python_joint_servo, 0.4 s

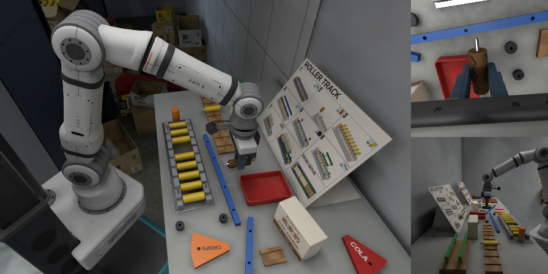R joints 57 12 106 0 61 -11, 314 -390 103, 0 0 -100, 72 69 1, 23. Torso joints 360. Base. Camera -152 -588 683, 60 41 -69, 56 -83 -1
arm.servo_j([0.995, 0.218, 1.858, 0.006, 1.066, -0.194])
arm.gripper.move(0.023)
torso.move(0.360)
base.move(0.000, 0.000, 0.000)

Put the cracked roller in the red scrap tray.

arm.servo_j([1.061, 0.362, 1.724, 0.004, 1.049, -0.244])
arm.gripper.move(0.014)
